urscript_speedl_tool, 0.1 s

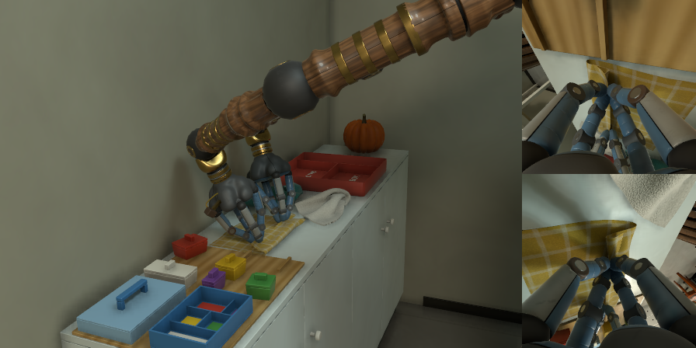R 33 595 1540, 24 91 -34, 28 -40 -87, 2, tips 0 -10 180, 12 3 180, 0 11 181, -8 0 183. L -40 595 1395, 42 91 3, -85 41 -33, 0, tips 0 8 180, 13 -4 180, 0 -9 180, -12 0 182. Base. Camera 1391, -1 29 96, 100 4 0

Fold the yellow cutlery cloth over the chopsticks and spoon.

speedl(in_tool([-0.012, -0.024, 0.024, 0.00, 0.00, 0.00]), a=5) # right
rq_move(255) # right
set_thumb([0.000, 0.000, 0.000]) # right
set_index([0.000, 0.000, 0.000]) # right
set_middle([0.000, 0.000, 0.000]) # right
set_ring([0.000, 0.000, 0.000]) # right
speedl(in_tool([-0.012, 0.025, 0.025, 0.00, 0.00, 0.00]), a=5) # left
rq_move(255) # left
set_thumb([0.000, 0.000, 0.000]) # left
set_index([0.000, 0.000, 0.000]) # left
set_middle([0.000, 0.000, 0.000]) # left
set_ring([0.000, 0.000, 0.000]) # left
set_base([0.000, 0.000, 0.00])
